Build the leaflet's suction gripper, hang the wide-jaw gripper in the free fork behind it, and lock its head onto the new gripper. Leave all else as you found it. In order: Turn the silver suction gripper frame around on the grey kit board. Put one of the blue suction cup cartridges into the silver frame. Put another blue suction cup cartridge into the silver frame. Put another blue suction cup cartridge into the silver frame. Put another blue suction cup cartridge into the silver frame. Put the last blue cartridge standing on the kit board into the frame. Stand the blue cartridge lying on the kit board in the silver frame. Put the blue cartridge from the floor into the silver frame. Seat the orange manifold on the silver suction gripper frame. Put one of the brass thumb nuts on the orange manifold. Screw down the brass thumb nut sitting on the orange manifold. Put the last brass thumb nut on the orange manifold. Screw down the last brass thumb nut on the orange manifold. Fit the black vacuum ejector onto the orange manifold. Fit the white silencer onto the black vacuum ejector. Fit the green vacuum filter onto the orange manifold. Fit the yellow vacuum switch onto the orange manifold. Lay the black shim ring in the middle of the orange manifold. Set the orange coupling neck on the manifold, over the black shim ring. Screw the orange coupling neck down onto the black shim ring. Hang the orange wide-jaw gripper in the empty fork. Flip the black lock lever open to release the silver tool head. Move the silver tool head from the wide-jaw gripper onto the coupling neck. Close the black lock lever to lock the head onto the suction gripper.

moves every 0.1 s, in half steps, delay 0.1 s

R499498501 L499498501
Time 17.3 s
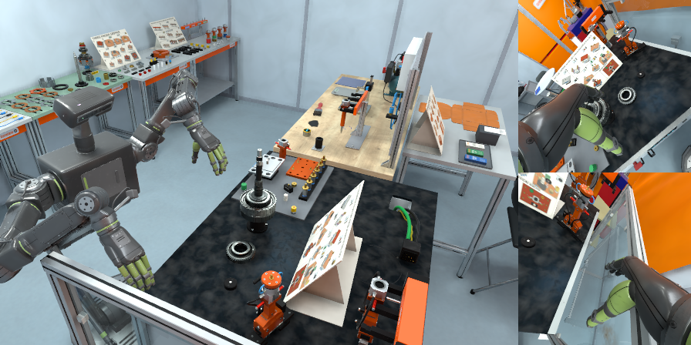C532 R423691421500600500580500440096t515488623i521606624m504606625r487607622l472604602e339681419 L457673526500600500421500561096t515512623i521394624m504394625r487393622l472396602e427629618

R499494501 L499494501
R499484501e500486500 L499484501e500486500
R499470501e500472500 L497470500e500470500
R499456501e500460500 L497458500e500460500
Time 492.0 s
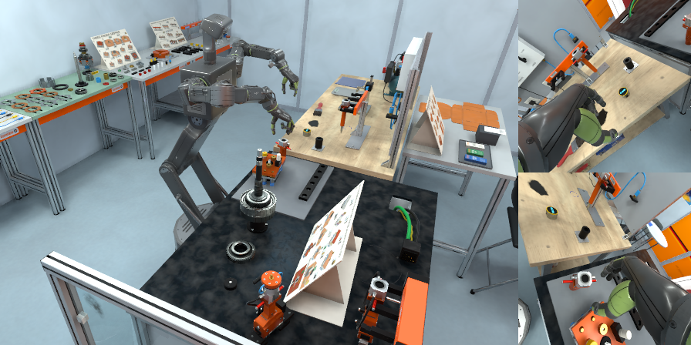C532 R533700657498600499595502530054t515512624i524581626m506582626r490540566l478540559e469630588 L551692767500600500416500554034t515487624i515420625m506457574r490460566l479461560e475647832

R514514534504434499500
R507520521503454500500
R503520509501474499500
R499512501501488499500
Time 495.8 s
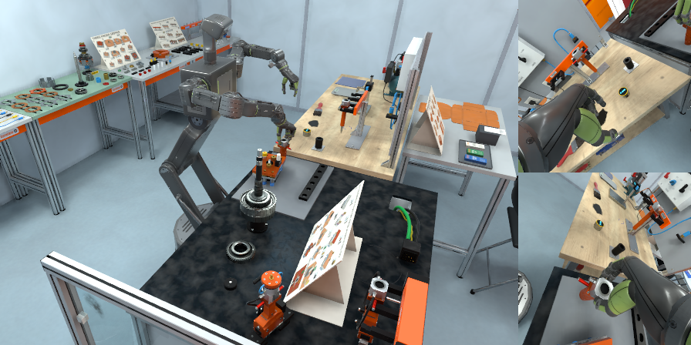C532 R538717664500600500569500572033t515522624i524570625m506570625r490541557l478541552e477643591 L551692767500600500416500554034t515487624i515420625m506457574r490460566l479461560e475648832

R499488499500498500500
R499470499500496500500r500502499
R494446491500490500500
R488426481500480500500t501519495
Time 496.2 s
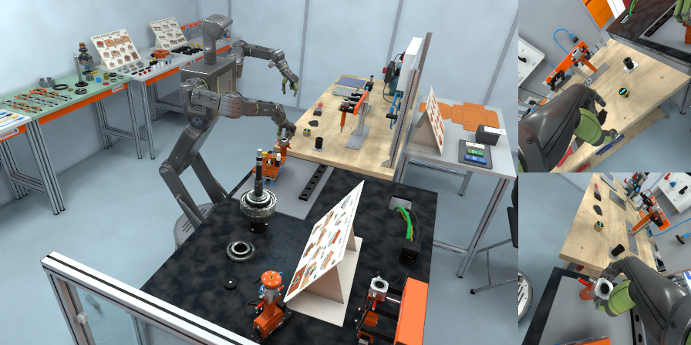C532 R538714664500600500568500573033t515522624i524570625m506570625r490542556l478542551e476642591 L551692767500600500416500554034t515487624i515420625m506457574r490460566l479461560e475648832

R481416463500470500500t502521495i499490498m500490497
R474418444501466501500t502524494i499489498m500488497
R468430430501464501500t502525493m500488496
R464442420501464501500e452506471
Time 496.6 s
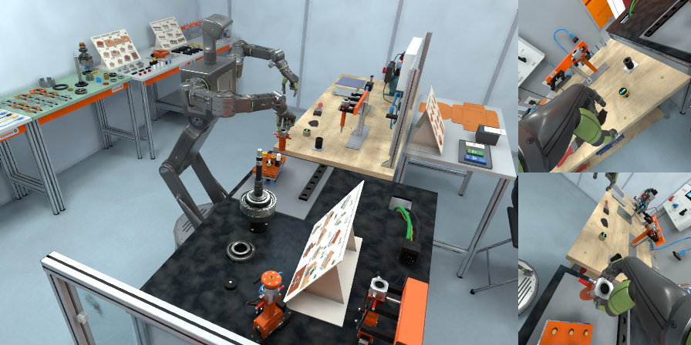C532 R535698657500600499552501585032t516522624i524570625m506570625r490543556l478542551e468640585 L551692767500600500416500554034t515487624i515420625m506457574r490460566l479461560e475648832

R460452416501464501500i498488497m500487495e451508472
R459460412500464500500e456506478
R459472409500464500500e459510481
R459480409501466501500e466508485
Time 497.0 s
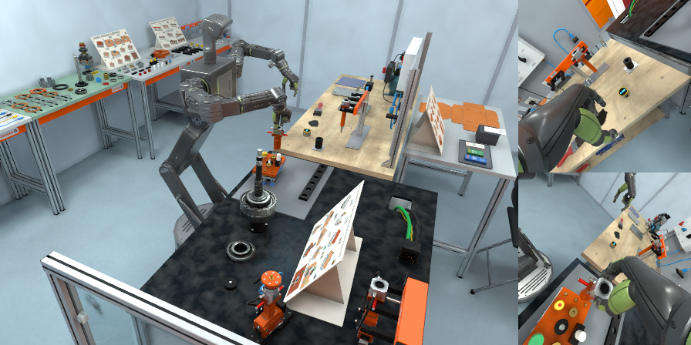C532 R527688640501600500528500596032t516522624i524569625m506570625r490543556l478542551e457642579 L551692767500600500416500554034t515487624i515420625m506457574r490460566l479461560e475648832

R466498425500472503500
R477516453499482501500
R489520477499490501500
R496510493
